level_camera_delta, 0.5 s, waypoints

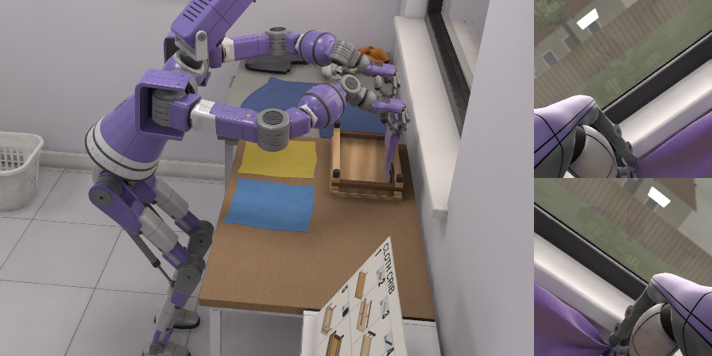R 446 993 1879, 44 90 -4, 89 -45 -10, 0, tips 14 31 123, 23 44 124, 7 45 124, -10 43 55. L 450 974 2079, 44 90 -4, -89 44 10, 0, tips 16 -32 123, 23 -46 124, 6 -44 123, -11 -44 56. Base. Camera 1209, 2 53 85, 100 -3 0

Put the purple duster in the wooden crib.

R449551504501500513500t502512496i498496499m499495497r500499501 L450550505501500513500t501488496i499505498m500503498r500500500 B500500500
